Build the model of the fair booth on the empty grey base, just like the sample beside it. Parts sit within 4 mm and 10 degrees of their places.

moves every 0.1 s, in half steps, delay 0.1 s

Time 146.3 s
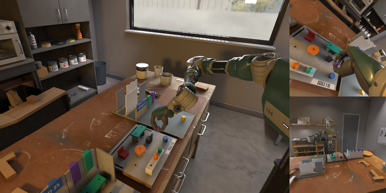C529 R517632408501600501415501553012t515534624i524561625m506560624r490543556l478541551e565579470

R478492397500480502500e437516435
R478500397500480502500e440516430
R480506399500480500500e446514430
R483520409500480500500
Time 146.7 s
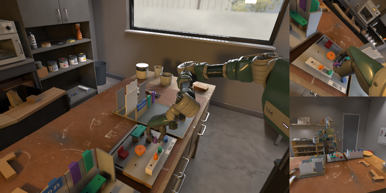C529 R512631386501600501408500539012t515534624i524561625m506560624r490543556l478541551e552582455

R486538423500484500500
R492548448500490502500
R496542476500494502500
R501528492
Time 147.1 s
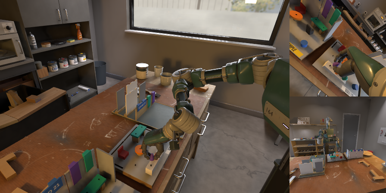C529 R509640372501600502404500529012t515534624i524561625m506560624r490543556l478541551e548587446

R502512498
hold
hold
hold
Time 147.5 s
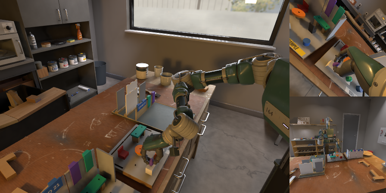C529 R508642372500600501404500529012t515534624i524561625m506560624r490543556l478541551e548588446

hold
R502500500498500498500t501512496m500495498l500501500
R502504502494500496500
R502508502494500496500
R502510498
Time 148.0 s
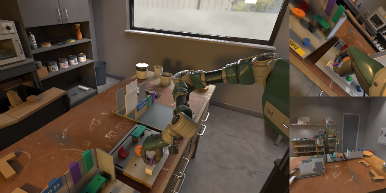C529 R508643373502600498404502529012t515534624i524561625m506560625r490543556l478542551e549588447

R502510498500500498500
R502510496
R502506498
hold
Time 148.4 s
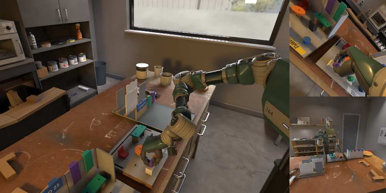C529 R508645372503600498404504529012t515534624i524561625m506560625r490543556l478542551e550589447

hold
R502500498
hold
hold
Rt500509498i499495499m500496499
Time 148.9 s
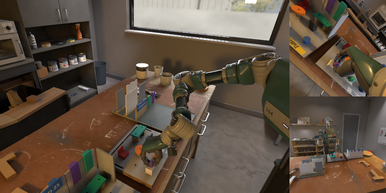C529 R508645373503600498404504529012t515534624i524561625m506560625r490543556l478542551e550589447

Rt500503499i500498499m500499499
Rt500499500i500501500m500501500
Rt500499500i500502500m500501500
Rt500499500i500502500m500502500
Rt500498500i500503500m500502500
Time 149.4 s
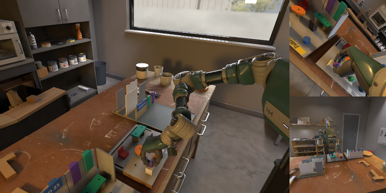C529 R508645373503600498404504529016t515532624i524563625m506562625r490543556l478542551e550589447

Rt500494500i500505500m500506500r500499501l500499501
Rt500489500i500510500m500510500r500500503l500500503
Rm500509500r500499505l500499504
Rr500497505l501498506
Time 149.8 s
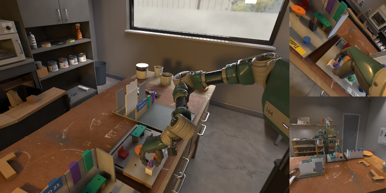C529 R508645373503600498404504529031t515524624i524570625m506570625r490543558l478542553e550589447

Rr500498505
Rr500499504l501500502
Rr500500502l500500502
Rr500500502
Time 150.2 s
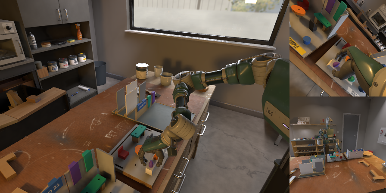C529 R508645373503600498404504529038t514520624i524573625m506573625r490540564l478540559e550589447

R502498498r500500502e498494500
Rl501499501e498494500
R502498498
R504498498
R502494498
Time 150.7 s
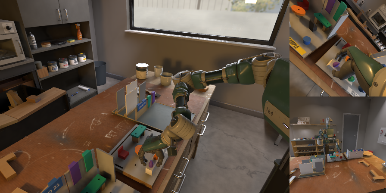C529 R508645372503600498404504529038t514520624i524573625m506573625r490540566l479539560e550589447

R502478498
R504462502
R514452519500496500500
R525452542500490502500
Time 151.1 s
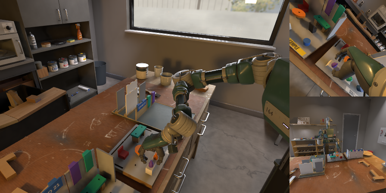C529 R509641373503600498404504528038t514520624i524573625m506573625r490540566l479539560e549587447

R539470565500484502500e544466579
R549492582500480500500e568466595
R553506590500478500500e588466601
R553510590500478500500e600462596
